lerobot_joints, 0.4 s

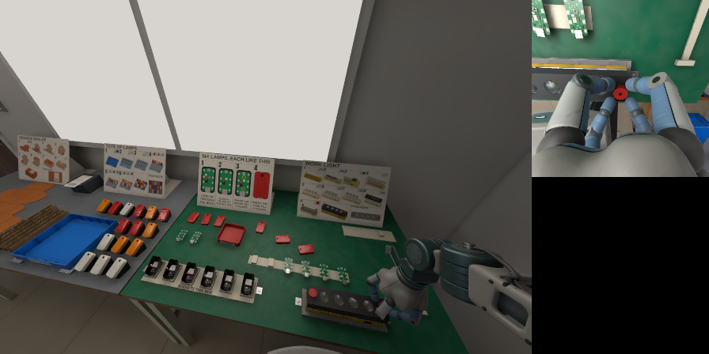R joints 84 -90 -14 141 0 54 141, 298 -143 97, 0 0 -100, -71 -71 0, 31, tips 0 -25 158, 25 0 157, 0 25 158, -25 0 158. Torso joints 524. Base. Camera 28 177 714, 81 13 -57, 15 -99 0
{"j1.pos": 83.9, "j2.pos": -89.7, "j3.pos": -14.5, "j4.pos": 140.8, "j5.pos": 0.1, "j6.pos": 53.9, "j7.pos": 140.5, "grip.pos": 19, "thumb_x.pos": 0.0, "thumb_y.pos": -24.9, "thumb_z.pos": 157.9, "index_x.pos": 25.4, "index_y.pos": 0.0, "index_z.pos": 157.0, "middle_x.pos": 0.0, "middle_y.pos": 25.1, "middle_z.pos": 157.7, "ring_x.pos": -24.8, "ring_y.pos": 0.0, "ring_z.pos": 158.2, "t1.pos": 524.3, "forward.pos": 0.0, "left.pos": 0.0, "turn_left.pos": 0.0}

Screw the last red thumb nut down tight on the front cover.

{"j1.pos": 82.8, "j2.pos": -88.6, "j3.pos": -15.2, "j4.pos": 141.5, "j5.pos": 0.2, "j6.pos": 53.8, "j7.pos": 88.3, "grip.pos": 22, "thumb_x.pos": 0.0, "thumb_y.pos": -27.0, "thumb_z.pos": 157.6, "index_x.pos": 26.6, "index_y.pos": 0.0, "index_z.pos": 157.0, "middle_x.pos": 0.0, "middle_y.pos": 27.6, "middle_z.pos": 157.6, "ring_x.pos": -27.3, "ring_y.pos": 0.0, "ring_z.pos": 157.7, "t1.pos": 524.4, "forward.pos": 0.0, "left.pos": 0.1, "turn_left.pos": 0.0}
